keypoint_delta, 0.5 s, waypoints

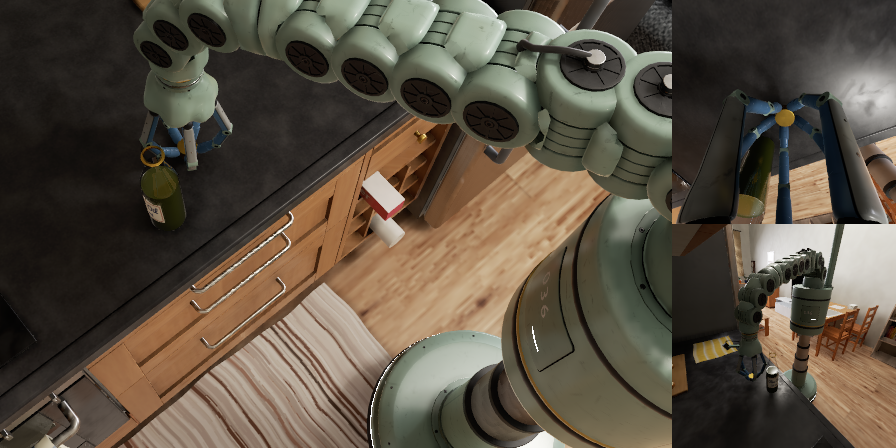R -126 1003 544, -4 100 2, 77 5 -63, 24, tips 0 -16 191, 17 -5 191, 11 16 191, -11 15 191, -16 -5 191. Camera 1045, 9 92 39, 100 -10 0

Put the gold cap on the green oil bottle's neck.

R510402484457488521485505503t500535481i452516470m471459472r529460472l546515473
